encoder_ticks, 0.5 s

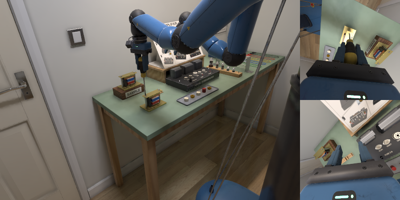R joints 35 1 123 0 -90 -149, 448 -476 236, 45 -32 -83, -84 -45 -28, 50. L joints -41 44 61 0 -106 -73, 528 -176 235, 0 0 -100, 91 -40 0, 30. Torso joints 797. Base. Camera 211 691 538, 28 -84 -47, -96 -28 -7
2448,2056,3442,2047,1030,352,50,1580,2554,2745,2046,844,1220,30,797,0,0,2048

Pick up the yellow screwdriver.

2448,2057,3442,2046,1029,352,50,1576,2544,2759,2045,843,469,0,797,0,0,2048
